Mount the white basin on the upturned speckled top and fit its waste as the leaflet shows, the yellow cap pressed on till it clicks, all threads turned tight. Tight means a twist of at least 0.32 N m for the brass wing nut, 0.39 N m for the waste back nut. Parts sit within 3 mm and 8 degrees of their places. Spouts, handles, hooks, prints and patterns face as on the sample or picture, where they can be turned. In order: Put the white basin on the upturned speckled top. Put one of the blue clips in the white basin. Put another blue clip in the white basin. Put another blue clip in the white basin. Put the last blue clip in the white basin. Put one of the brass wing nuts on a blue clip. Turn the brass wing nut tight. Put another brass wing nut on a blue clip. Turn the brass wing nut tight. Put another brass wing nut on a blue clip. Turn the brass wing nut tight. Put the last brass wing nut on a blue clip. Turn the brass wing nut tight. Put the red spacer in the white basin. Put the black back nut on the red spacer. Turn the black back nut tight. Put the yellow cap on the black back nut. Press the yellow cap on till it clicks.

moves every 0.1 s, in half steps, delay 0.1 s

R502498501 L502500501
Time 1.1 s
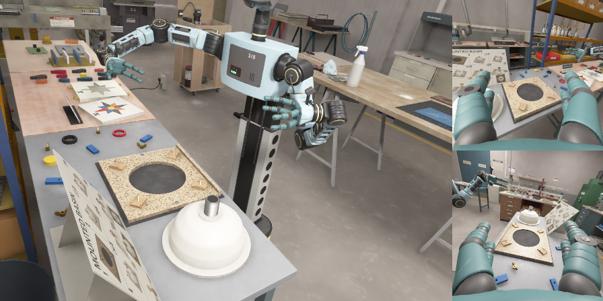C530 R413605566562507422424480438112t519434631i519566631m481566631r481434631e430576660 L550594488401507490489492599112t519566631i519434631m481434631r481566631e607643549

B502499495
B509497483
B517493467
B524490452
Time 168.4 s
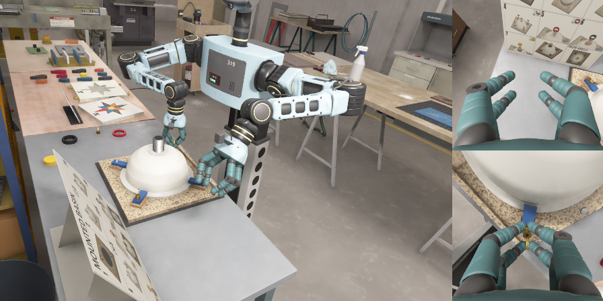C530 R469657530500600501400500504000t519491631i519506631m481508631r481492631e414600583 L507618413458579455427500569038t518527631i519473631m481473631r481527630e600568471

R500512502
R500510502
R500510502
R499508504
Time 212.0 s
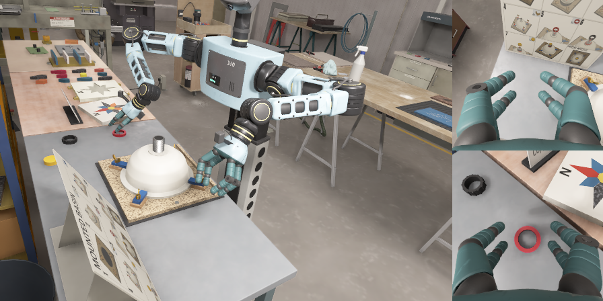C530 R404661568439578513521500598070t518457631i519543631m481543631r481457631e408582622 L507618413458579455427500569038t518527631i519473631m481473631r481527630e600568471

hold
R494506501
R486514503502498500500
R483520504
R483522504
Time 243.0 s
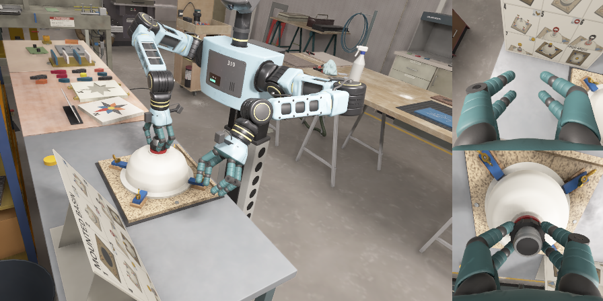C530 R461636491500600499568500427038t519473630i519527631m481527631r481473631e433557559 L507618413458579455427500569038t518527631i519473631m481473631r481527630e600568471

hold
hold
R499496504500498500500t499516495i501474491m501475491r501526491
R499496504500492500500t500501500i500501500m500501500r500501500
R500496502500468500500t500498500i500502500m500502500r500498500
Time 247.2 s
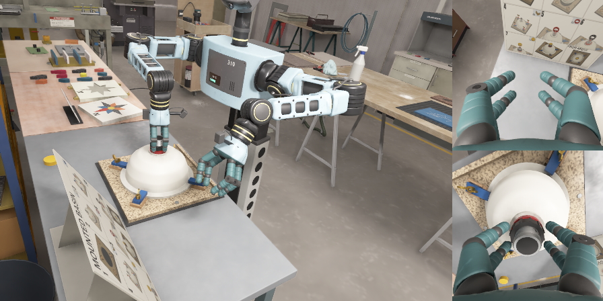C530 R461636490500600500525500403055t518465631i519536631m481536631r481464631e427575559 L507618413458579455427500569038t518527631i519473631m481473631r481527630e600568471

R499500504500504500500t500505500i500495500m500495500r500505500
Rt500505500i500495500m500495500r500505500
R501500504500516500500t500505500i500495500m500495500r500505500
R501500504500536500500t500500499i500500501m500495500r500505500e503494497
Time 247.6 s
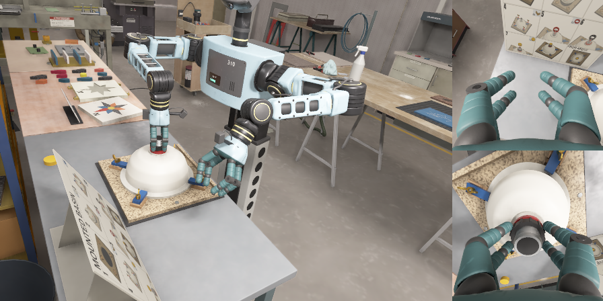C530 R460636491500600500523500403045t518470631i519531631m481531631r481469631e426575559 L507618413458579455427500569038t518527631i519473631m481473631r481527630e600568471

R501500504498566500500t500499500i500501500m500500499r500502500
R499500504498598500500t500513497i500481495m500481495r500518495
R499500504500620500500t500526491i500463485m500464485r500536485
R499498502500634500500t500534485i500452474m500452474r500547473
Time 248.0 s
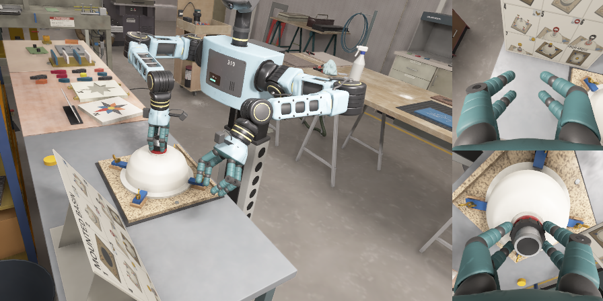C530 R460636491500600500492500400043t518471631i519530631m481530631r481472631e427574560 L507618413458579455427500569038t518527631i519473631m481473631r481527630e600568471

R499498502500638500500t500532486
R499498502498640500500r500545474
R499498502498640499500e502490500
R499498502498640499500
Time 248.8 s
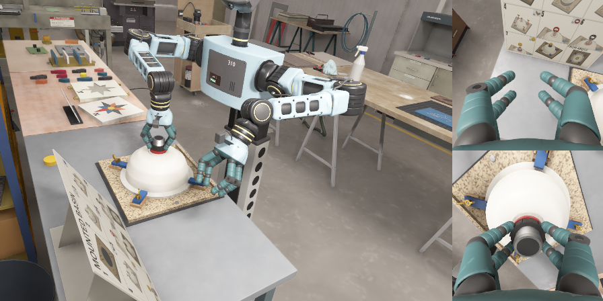C530 R461636491500600500400500507039t519473630i519528631m481528631r481474631e427571559 L508618413458579455427500569038t518527631i519473631m481473631r481527630e600568471

R497498503498640500500
R497498503498640500500
R497498503498642500500
R497498505498642500500
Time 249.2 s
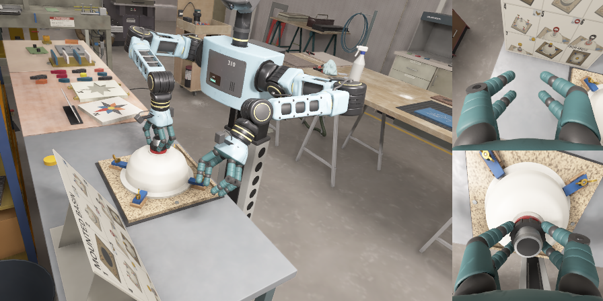C530 R461636491500600500435500576039t519473630i519528631m481528631r481474631e428569559 L507618413458579455427500569038t518527631i519473631m481473631r481527630e600568471

R497498505498642500500
R497498505498640500500
R497498505498640500500
R497498505498640500500
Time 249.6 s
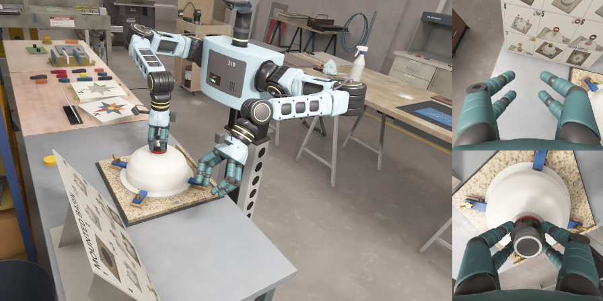C530 R461637490500600500509500600039t519473630i519528631m481528631r481474631e428567559 L507618413458579455427500569038t518527631i519473631m481473631r481527630e600568471

R497498505500642500500
R497498505500642500500e510480498
R499498506500642500500
R499498506498640500500
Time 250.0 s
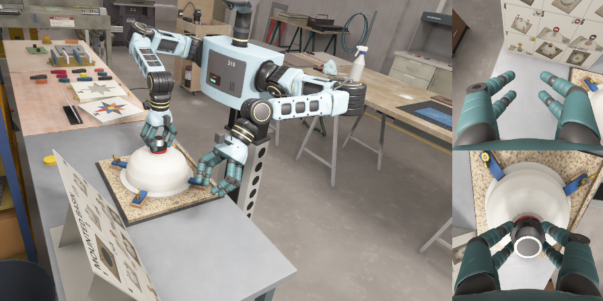C530 R461637490500600500578500563039t519473630i519528631m481528631r481474631e429565559 L507618413458579455427500569038t518527631i519473631m481473631r481527630e600568471

R499498506500640500500
R499498506500640500500
R499496506500640500500
R499498504500640500500
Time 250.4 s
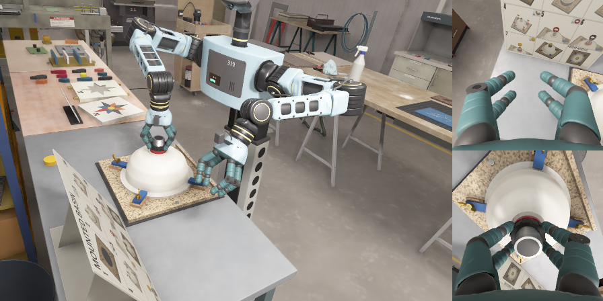C530 R460637490500600500599500489039t519473630i519528631m481528631r481474631e430561559 L507618413458579455427500569038t518527631i519473631m481473631r481527630e600568471

R499496504500618500500
R501496504500576500500
hold
hold
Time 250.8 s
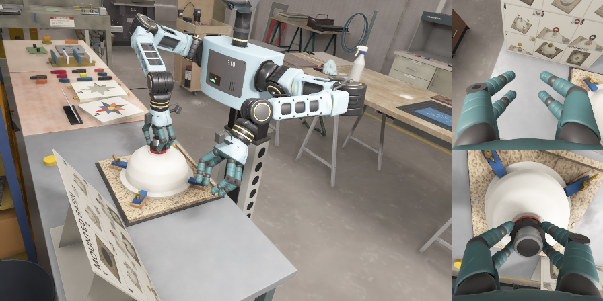C530 R460637491500600499570500429039t519473630i519528631m481528631r481474631e432559559 L507618413458579455427500569038t518527631i519473631m481473631r481527630e600568471

hold
hold
R501496504500498500500t499524491i501463483m501463483r501536483
R501496504500492500500t500508498i500486497m500486497r500513497
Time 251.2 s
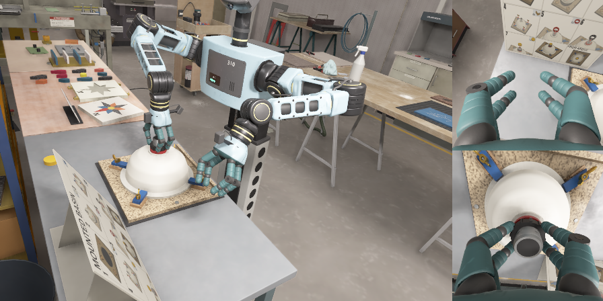C530 R460637491500600499567500425039t519473630i519528631m481528631r481474631e432558559 L507618413458579455427500569038t518527631i519473631m481473631r481527630e600568471

R501496504500468500500t500499500i500501500m500501500r500499500
R501496504500440502500t500497500i500503500m500503500r500497500
R501498504500408502500t500496500i500505500m500505500r500496500
R501498504500384500500t499493501i500506500m500507500r500492500
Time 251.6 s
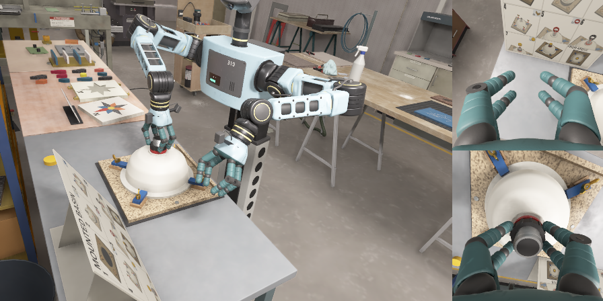C530 R461636491500600499581500441045t520470630i519531631m481531631r481470631e432559559 L507618413458579455427500569038t518527631i519473631m481473631r481527630e600568471

R499500504500368500500r500492500
R499500504500362500500i500503500m500503500r500495500
R499500502500360502500t500499500i500501500r500499500
R499498502500360502500
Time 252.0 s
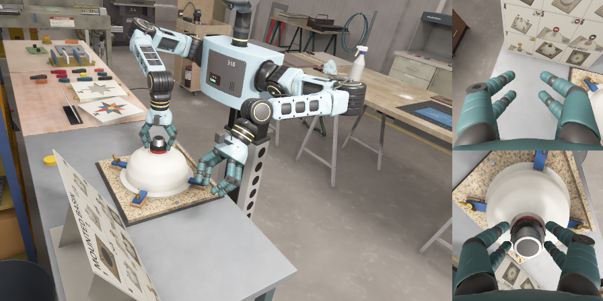C530 R461636491500600499600500510056t519464631i519536631m481536631r481464631e430562559 L507618413458579455427500569038t518527631i519473631m481473631r481527630e600568471

R501500504500360502500
R501500504500360500500
R501500504500360500500e498512499
R499498502500360500500
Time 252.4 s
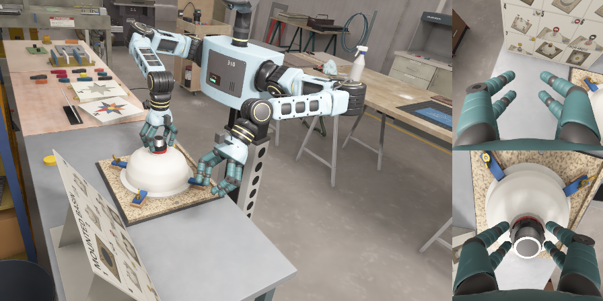C530 R461636491500600500563500578055t519464631i519536631m481536631r481464631e429565559 L507618413458579455427500569038t518527631i519473631m481473631r481527630e600568471

R499498502500360502500
R501498504500360500500
R501500504500360500500
R499500504500360500500
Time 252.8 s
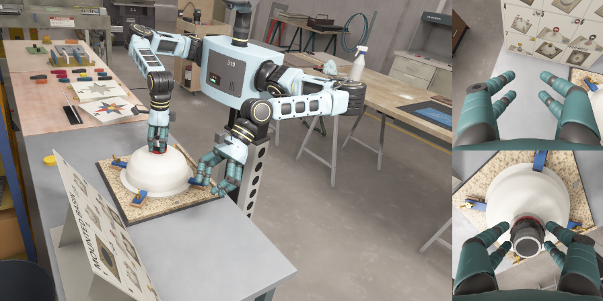C530 R461636491500600500489500599055t519464631i519536631m481536631r481464631e428567559 L507618413458579455427500569038t518527631i519473631m481473631r481527630e600568471

R499500504500362500500
R499498504500362500500
R500498502500360500500
R500498502500360500500
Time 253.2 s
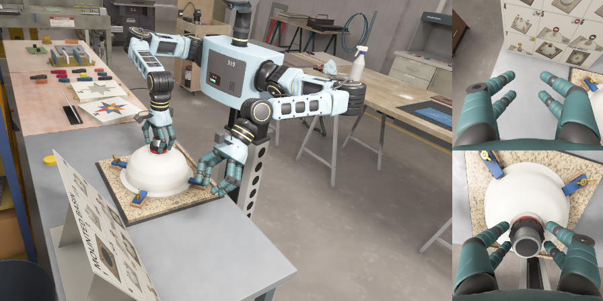C530 R460636491500600500422500562055t519464631i519536631m481536631r481464631e427570559 L507618413458579455427500569038t518527631i519473631m481473631r481527630e600568471

R500500502500360500500
R499500504498368500500
R499498504498404500500
R499498504500446500500
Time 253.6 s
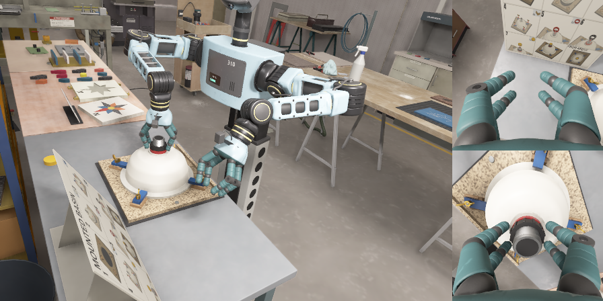C530 R460636491500600500401500490055t519464631i519536631m481536631r481464631e427572559 L507618413458579455427500569038t518527631i519473631m481473631r481527630e600568471

hold
hold
hold
hold
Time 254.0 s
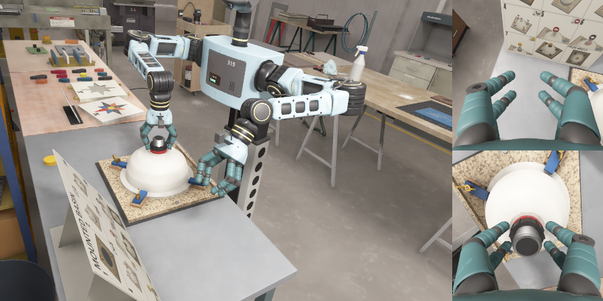C530 R460636491500600500403500475055t519464631i519536631m481536631r481464631e427572559 L507618413458579455427500569038t518527631i519473631m481473631r481527630e600568471

R500500502500502500500t500505500i500495500m500495500r500505500
R502500501
R502500501498504500500t500505500i500495500m500495500r500505500e503496497
R501500504498508500500t500505500i500495500m500495500r500505500e503492497
R499498504498526500500t500505500i500495500m500495500r500505500
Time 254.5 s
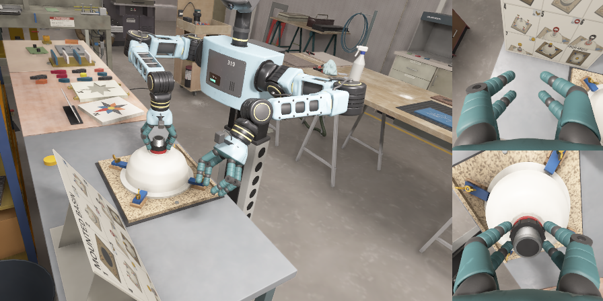C530 R461637491500600500403500476047t519469631i519532631m481532631r481468631e427572559 L507618413458579455427500569038t518527631i519473631m481473631r481527630e600568471

R499498504500548500500t500501500i500499500m500499500r500501500
R499498502500580498500t500512497i500481495m500481495r500519495
R500500502500608498500t500524491i500464485m500463485r500536485
R501498504500626500500t500533485i500453474m500452474r500547474
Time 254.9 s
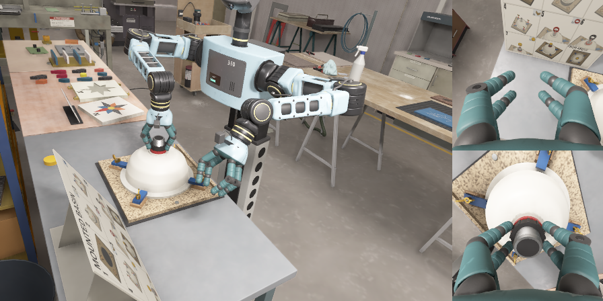C530 R461637491500600500400500499043t519471631i519530631m481530631r481470631e427571559 L507618413458579455427500569038t518527631i519473631m481473631r481527630e600568471

R501498504500632500500t499531486i500455475m500454475
R501498504500634500500t499530487r500545475
R501496504498636500500t498529488
R501496504498636500500m500454475
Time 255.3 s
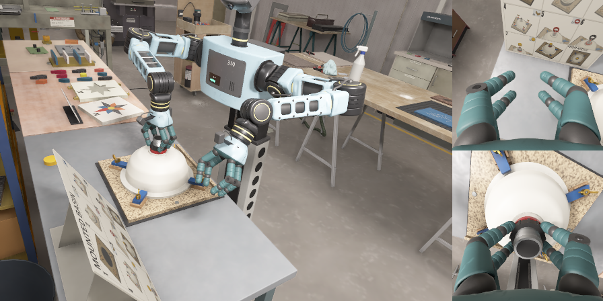C530 R461637491500600500424500565038t520474630i519527630m481529631r481473630e428570559 L507618413458579455427500569038t518527631i519473631m481473631r481527630e600568471

R501496504498634500500e506484499
R501496504498626500500
R501496504498616500500
R501496504498596500500
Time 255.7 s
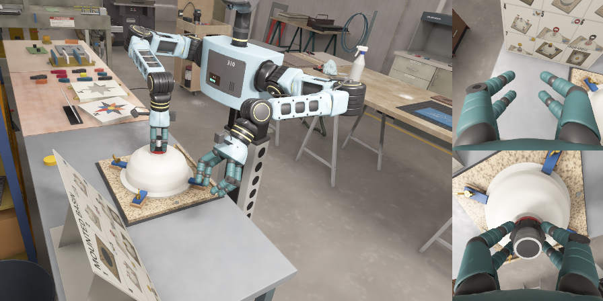C530 R461637491500600500489500599038t520474630i519527630m481529631r481473630e428568559 L507618413458579455427500569038t518527631i519473631m481473631r481527630e600568471

R501496504498578500500
R501496504498560500500
R501496504498546500500
hold
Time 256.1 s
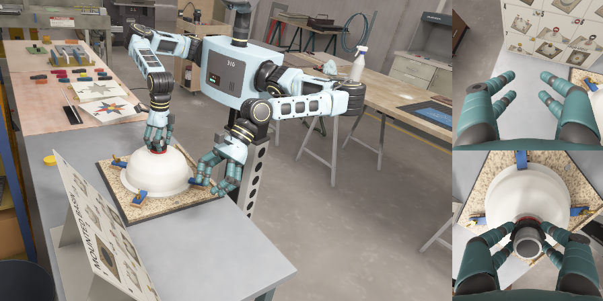C530 R461637491500600500532500595038t519473630i519527630m481528631r481473630e429567559 L507618413458579455427500569038t518527631i519473631m481473631r481527630e600568471

hold
R501496504500516500500
hold
hold
hold
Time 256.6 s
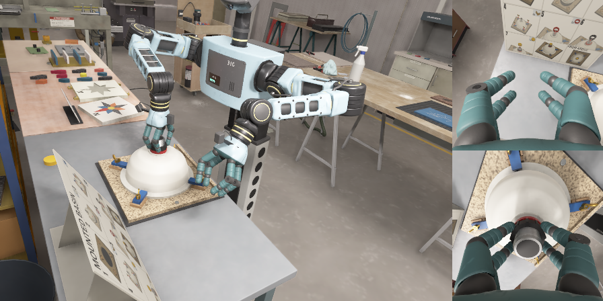C530 R461637491500600500539500592038t519474630i519527630m481528631r481473631e429566559 L507618413458579455427500569038t518527631i519473631m481473631r481527630e600568471

Rt500516495i500475491m500474491r500525491
R501494504t500501500i500501500m500501500r500499500
Rt500498500i500502500m500502500r500498500
R501492504t500496500i500504500m500504500r500497500
R503474503t500490500i500509500m500507500r500492500
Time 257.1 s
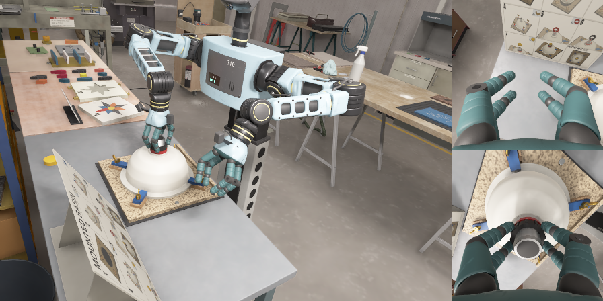C530 R460637491500600500542500591042t519472630i519530631m481532631r481469631e429566559 L507618413458579455427500569038t518527631i519473631m481473631r481527630e600568471

R499452502t500489501i500510500m500508500r500491500
R481428505497496503500t500492501i500508500m500505500r500493500
R459418508495488505500t500497501i500503500r500497500
R423438513493476512500
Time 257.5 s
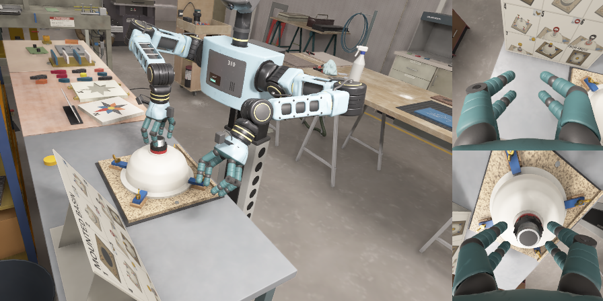C530 R459629491499600499543501590062t519461631i519539631m481538631r481462631e429563560 L508618413458579455427500569038t518527631i519473631m481473631r481527630e600568471

R395468516492468516500
R374500516490464519500
R367520518490462519500
R367532518491462521500
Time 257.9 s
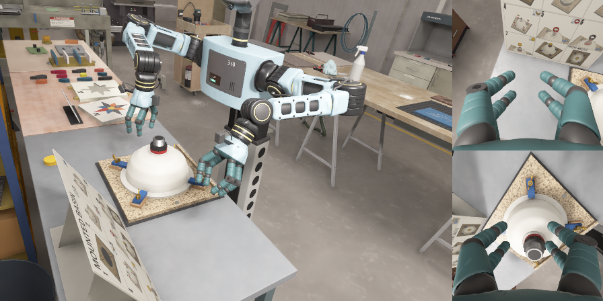C530 R442624492491599493527509596061t519461631i519538631m481538631r481461631e423560567 L507618413458579455427500569038t518527631i519473631m481473631r481527630e600568471

R367540518491462523500e465514550
R369544520492460525500
R371546519492460525500
R371550519494462526500
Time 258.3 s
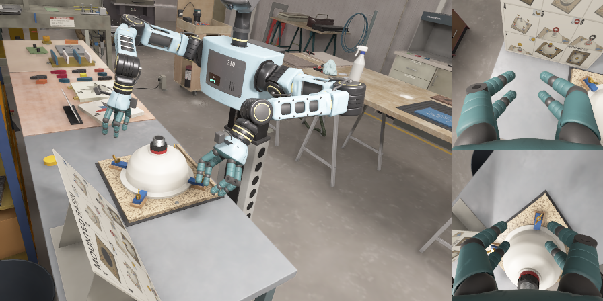C530 R420630495482597485503515599061t519461631i519538631m481538631r481461631e417563576 L507618413458579455427500569038t518527631i519473631m481473631r481527630e600568471

R370552517494462526500
R372554517495462528500
R372556517495462530500
R375558518495460532500
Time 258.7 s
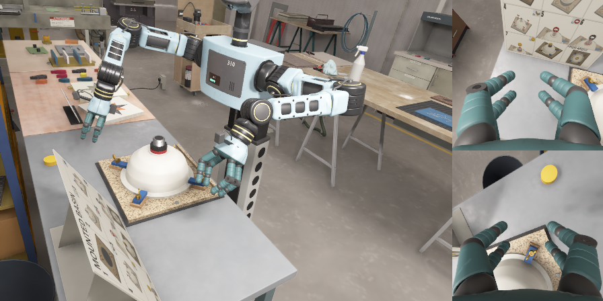C530 R399639497472593478479517596061t519461631i519538631m481538631r481461631e412567583 L507618413458579455427500569038t518527631i519473631m481473631r481527630e600568471

R376560516495460532500
R379564517496460534500
R383564516496460536500
R395564516498462535500
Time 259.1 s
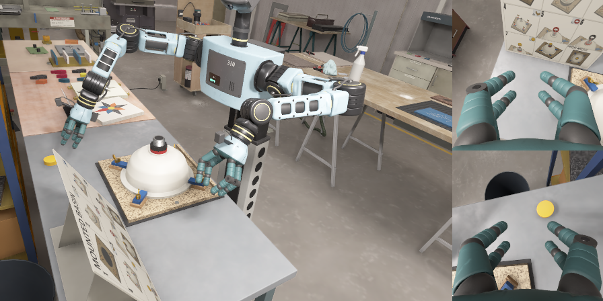C530 R378649499462587469456513589061t519461631i519538631m481538631r481461631e410574588 L507618413458579455427500569038t518527631i519473631m481473631r481527630e600568471

R410560512500466535500e501534496
R433554510501472529500
R454542507499478523500
R474526504
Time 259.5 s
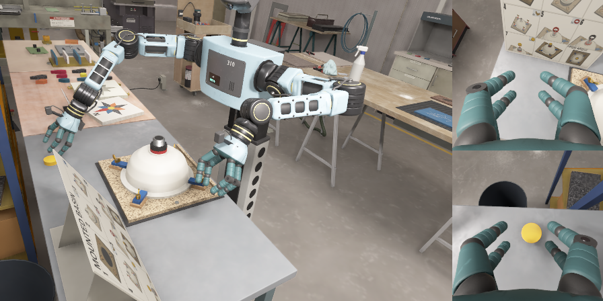C530 R364658501454580461439503579061t519461631i519538631m481538631r481461631e410579588 L507618413458579455427500569038t518527631i519473631m481473631r481527630e600568471

hold
hold
hold
hold
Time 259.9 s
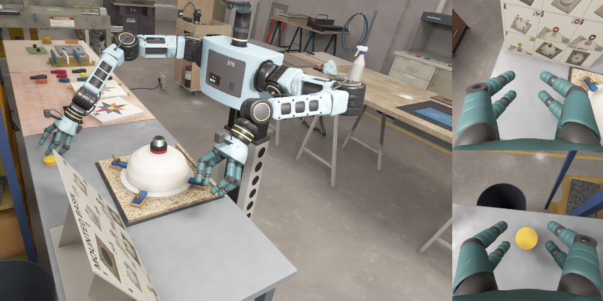C530 R361661501452578459435501576061t519461631i519538631m481538631r481461631e410582588 L507618413458579455427500569038t518527631i519473631m481473631r481527630e600568471

hold
hold
R502498501
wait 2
R497506497500500502500
R492512492
R486518487
R486520487
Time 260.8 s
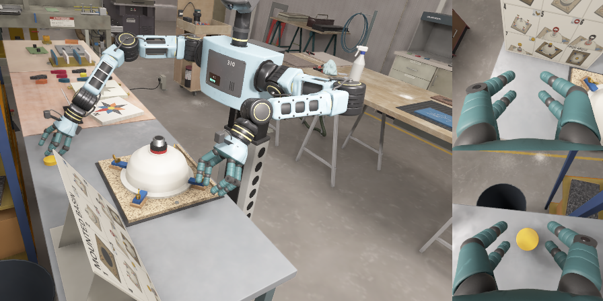C530 R361661500452578459435500576061t519461631i519538631m481538631r481461631e410582586 L507617413458579455427500569038t518527631i519473631m481473631r481527630e600568471

R489524490
R495528497
R500526500
R501520504
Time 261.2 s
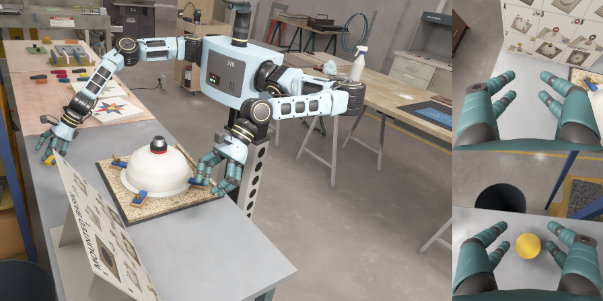C530 R359666498452578459435500576061t519461631i519538631m481538631r481461631e412586583 L507618413458579455427500569038t518527631i519473631m481473631r481527630e600568471

hold
hold
hold
hold
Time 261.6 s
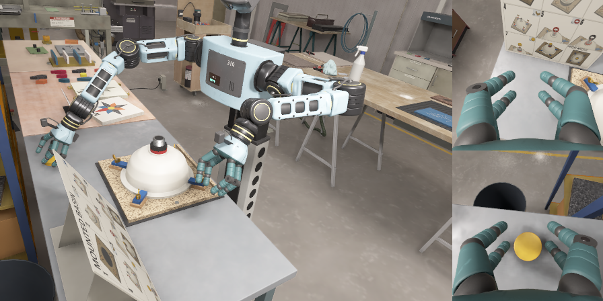C530 R359668498452578459435500576061t519461631i519538631m481538631r481461631e412588582 L507618413458579455427500569038t518527631i519473631m481473631r481527630e600568471

R502502501500498500500t499505500i500495500m500495500r500505500
R503504503500496500500
Rt500505500i500495500m500495500r500505500
Rt500505500i500495500m500495500r500505500
Rt500505500i500495500m500495500r500505500
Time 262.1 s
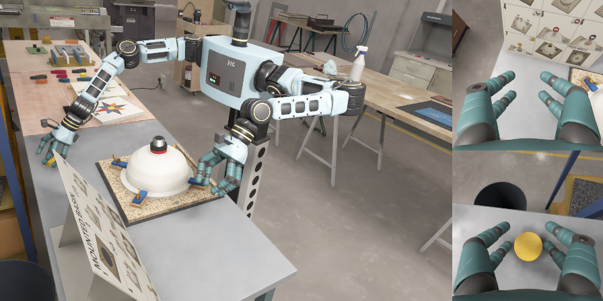C530 R359669498452578459434500575053t518466631i519534631m481534631r481465631e412588582 L507618413458579455427500569038t518527631i519473631m481473631r481527630e600568471

Rr500505500
Rt500508498i500488498m500488498r500513498
R500496502t500517495i500474492m500474492r500527492
R503480503t500499500i500500501m500499500r500502500
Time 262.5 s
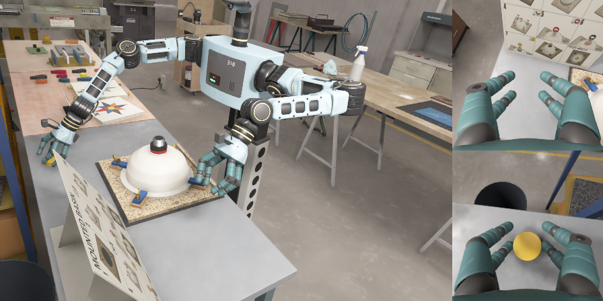C530 R359669498453578458434500575041t518471631i519529631m481530631r481469631e412588582 L507618413458579455427500569038t518527631i519473631m481473631r481527630e600568471

R511460502
R535438500500498498500
R563422497499496494500t500496501
R589416495498492492500r500502500
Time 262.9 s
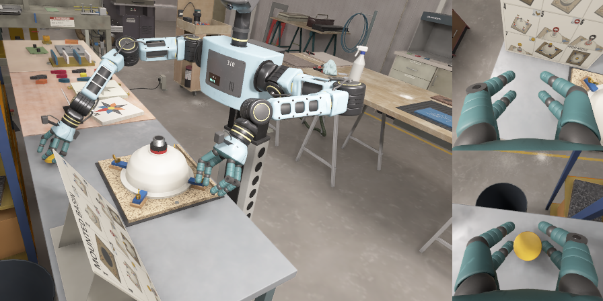C530 R361664498453578458434500575038t518472631i519526631m481530631r481469631e411585584 L507618413458579455427500569038t518527631i519473631m481473631r481527630e600568471

R607416492498490492500i500502500m500498500r500503500e492444533
R617420490498490492500e496448526
R621424491499488494500e499452515
R625428490499486494500m500497500r500503500e502454510
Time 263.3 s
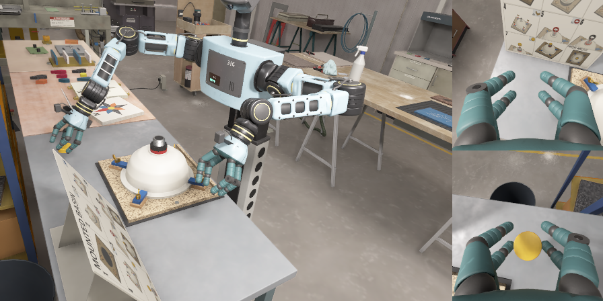C530 R376651496458579455431503572042t518471631i519529631m481531631r481469631e409575590 L507618413458579455427500569038t518527631i519473631m481473631r481527630e600568471

R628430491499484494500r500504500
R630434491499484494500
R630436491499482496500m500496500
R630438491501480498500r500504499
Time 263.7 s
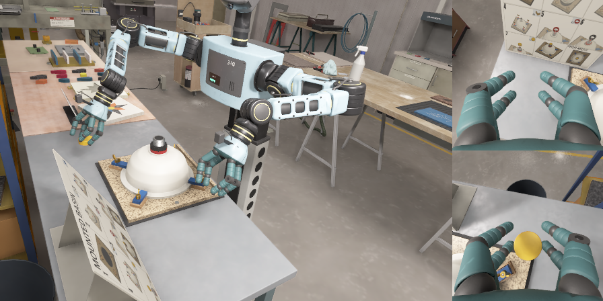C530 R397639494463579451425506566043t518471631i519529631m481531631r481470632e410568592 L507618413458579455427500569038t518527631i519473631m481473631r481527630e600568471

R630442491501478498500
R632444490502476500500m500495499e517462475
R632446490500474500500e520462471
R632448490500472502500
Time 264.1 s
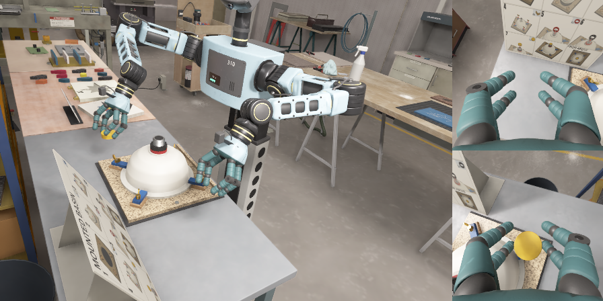C530 R418630492470580448418506557043t518471631i519529631m481531632r481470631e411563590 L507618413458579455427500569038t518527631i519473631m481473631r481527630e600568471

R630452493501470504500m500495499
R630460493499468506500m500495499
R626468494499466506500r500505499
R614482495499466506500m500495499
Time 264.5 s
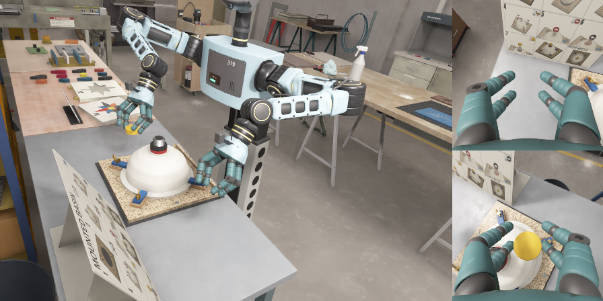C530 R440622490476579444410504543043t518471631i519529631m481530631r481470631e415557584 L507618413458579455427500569038t518527631i519473631m481473631r481527630e600568471

R596494495499468504500
R573506496497474505500m500494499e518494471
R551512500497480503500r500506499
R529510501
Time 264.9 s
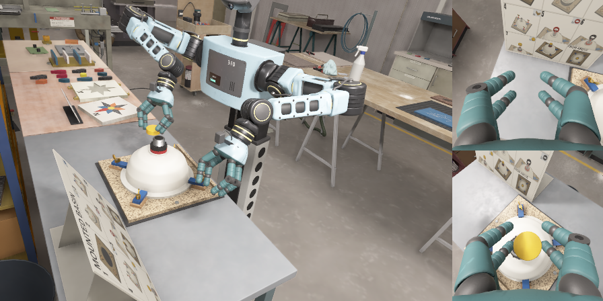C530 R457620488484578440404501526043t518471631i519529631m481530631r481470631e419555578 L507618413458579455427500569038t518527631i519473631m481473631r481527630e600568471

R513506503
hold
hold
hold
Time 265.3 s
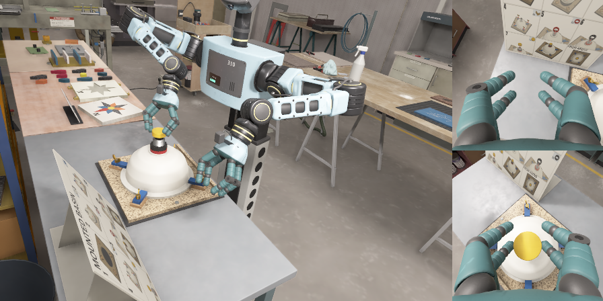C530 R460621488486578438402500521043t518471631i519529631m481530631r481470631e420555576 L507618413458579455427500569038t518527631i519473631m481473631r481527630e600568471

Rr500507499
hold
Rm500493499
R499498504
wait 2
Rm500493498r500507498
R499506504r500508498
R499514504
R499520504
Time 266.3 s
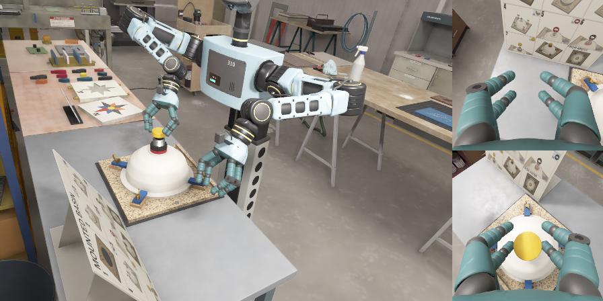C530 R460622488487578438402500521043t518471631i519529631m481530631r481470631e419555577 L507618413458579455427500569038t518527631i519473631m481473631r481527630e600568471

R500520502
R500518502m500492499
R501516504
R499514504
